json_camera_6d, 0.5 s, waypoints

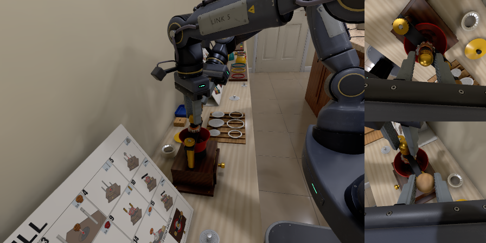R 54 -71 650, -41 89 -18, -78 -24 57, 29. L 32 -14 576, 10 87 49, -44 -41 80, 33. Base. Camera 1285, -9 -86 -50
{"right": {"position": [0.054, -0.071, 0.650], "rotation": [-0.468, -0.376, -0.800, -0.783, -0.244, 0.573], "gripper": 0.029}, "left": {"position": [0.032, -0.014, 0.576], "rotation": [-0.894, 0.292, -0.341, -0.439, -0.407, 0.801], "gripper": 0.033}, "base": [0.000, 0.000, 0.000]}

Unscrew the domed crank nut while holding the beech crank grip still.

{"right": {"position": [0.054, -0.071, 0.650], "rotation": [-0.468, -0.376, -0.800, -0.783, -0.244, 0.573], "gripper": 0.018}, "left": {"position": [0.032, -0.015, 0.576], "rotation": [-0.777, -0.248, 0.579, 0.623, -0.436, 0.649], "gripper": 0.033}, "base": [0.000, 0.000, 0.000]}
